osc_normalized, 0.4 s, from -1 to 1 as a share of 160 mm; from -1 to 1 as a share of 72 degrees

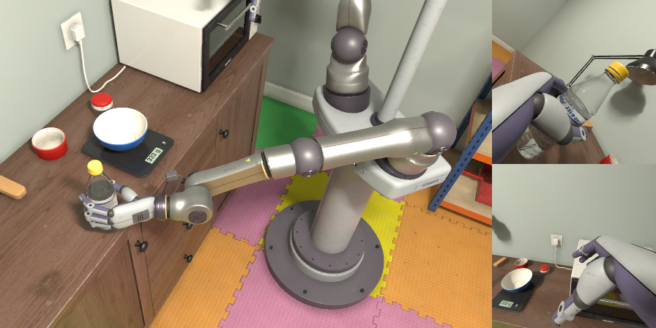R 418 -261 356, 55 17 -82, 54 -82 19, 106, tips 16 -12 136, 28 115 137, 5 116 138, -17 113 134. L 893 41 100, 56 -82 -5, -83 -56 -6, 44, tips 17 -19 137, 25 -83 138, 5 -75 138, -14 -80 134. Camera 908 775 997, -33 -58 -75, -91 41 9

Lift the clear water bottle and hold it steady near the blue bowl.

[0.000, 0.000, 0.000, 0.000, 0.000, 0.000, -1.00, 0.000, 0.000, 0.000, 0.000, 0.000, 0.000, 0.000, 0.000, 0.000, 0.037, -0.427, -0.269, 0.000, 0.000, 0.000, 0.000, 0.000, 0.000, 0.50, 0.000, -0.024, -0.007, 0.001, 0.018, -0.006, 0.000, 0.008, -0.005, 0.000, 0.006, -0.006]
